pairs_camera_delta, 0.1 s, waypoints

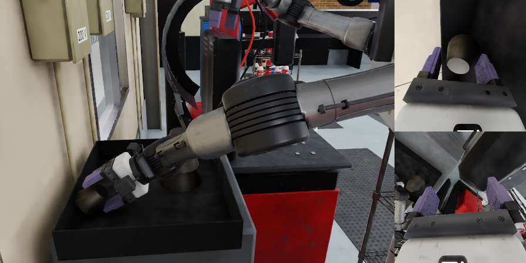R 86 -365 1108, -16 92 35, 58 -20 79, 94. L -223 140 743, -86 49 13, 50 79 36, 66. Base. Camera 467, 0 -93 -38

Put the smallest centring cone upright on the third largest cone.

R: position x=+0 y=+0 z=+0 | L: position x=-1 y=-3 z=+0 rotation rx=+0.1 ry=+0.2 rz=-0.6 grip=+6 | base forward=+0 left=+0 turn_left=+0.0
